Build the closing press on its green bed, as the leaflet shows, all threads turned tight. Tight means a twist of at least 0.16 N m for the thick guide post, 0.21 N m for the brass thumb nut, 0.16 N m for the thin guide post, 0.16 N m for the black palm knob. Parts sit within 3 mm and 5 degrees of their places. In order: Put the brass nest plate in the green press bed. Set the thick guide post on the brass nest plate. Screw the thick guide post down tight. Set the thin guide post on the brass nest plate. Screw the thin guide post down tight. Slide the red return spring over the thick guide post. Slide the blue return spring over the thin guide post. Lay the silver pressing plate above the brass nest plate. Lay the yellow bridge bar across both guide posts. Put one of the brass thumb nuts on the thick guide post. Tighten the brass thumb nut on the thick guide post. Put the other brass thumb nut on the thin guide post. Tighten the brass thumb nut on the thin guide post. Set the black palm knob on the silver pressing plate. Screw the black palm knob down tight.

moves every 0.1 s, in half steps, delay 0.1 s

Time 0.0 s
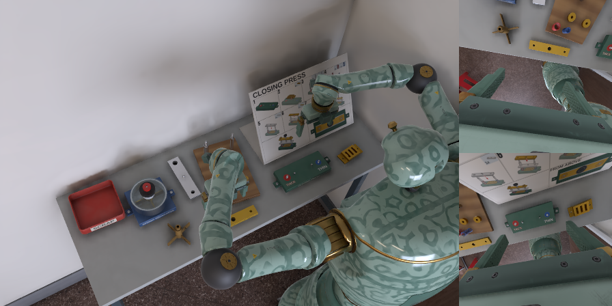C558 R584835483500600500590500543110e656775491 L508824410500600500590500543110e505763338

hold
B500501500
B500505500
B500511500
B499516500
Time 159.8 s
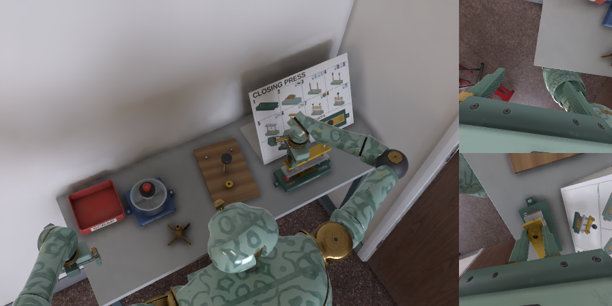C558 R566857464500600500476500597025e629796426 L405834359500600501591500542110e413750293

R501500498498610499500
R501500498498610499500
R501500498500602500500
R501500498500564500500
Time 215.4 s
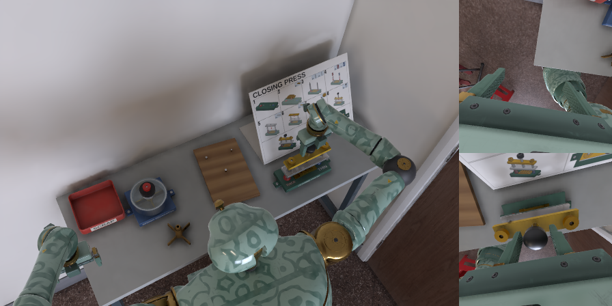C558 R582851472501600500586499551051e634797422 L405834359500600500591500542110e413750293

R501498498500492500500
R501498498500454500500
R500500500500414500500
R500500500500396500500e500492500
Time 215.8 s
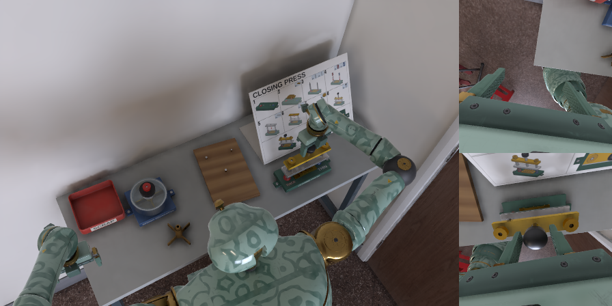C558 R582851472501600500578499563051e634797422 L405834359500600501591500542110e413750293

R500498500500392500500
R501498498500390500500
R501500498500392500500
R500500500500392500500
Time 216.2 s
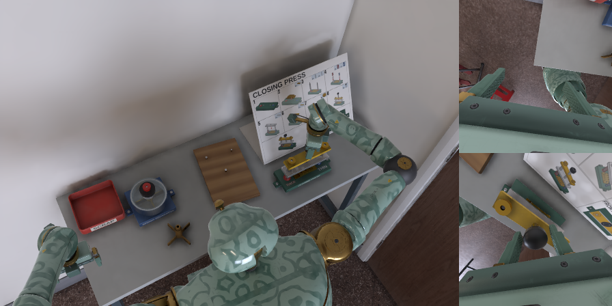C558 R582851472501600500507500600051e634796421 L405834359500600501591500542110e413750293

R500500500500392500500e499492502
R500498500500392500500
R500498500500392500500
R500500500501392498500
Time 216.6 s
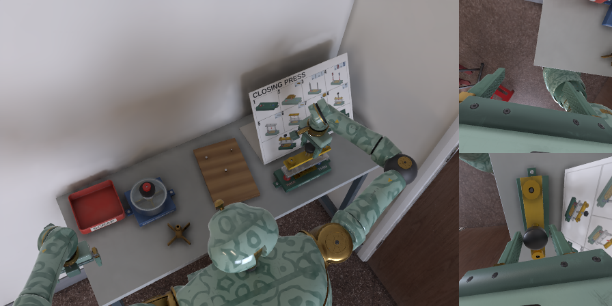C558 R582851472500600500424500565051e634795422 L405834359500600500591500542110e413750293

R500498500501392498500
R501498498500392500500e500490500
R501500498500392500500
R501500498500392500500
